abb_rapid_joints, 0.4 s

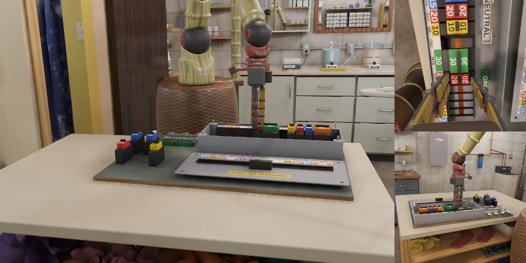R joints -14 16 32 94 -1 38 -53, 562 128 100, 0 -1 -100, 92 -39 0, 49. Torso joints 277. Camera 1853 -234 410, -96 12 -25, 13 99 -3
MoveAbsJ [-13.7,16.0,32.0,94.1,-0.8,37.8,-53.0], vmax, fine, tool0;
g_MoveTo 48.9;
Set_torso [277.0];

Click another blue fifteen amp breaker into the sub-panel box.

MoveAbsJ [-5.5,12.0,31.6,96.9,-0.9,38.9,-61.1], vmax, fine, tool0;
g_MoveTo 51.9;
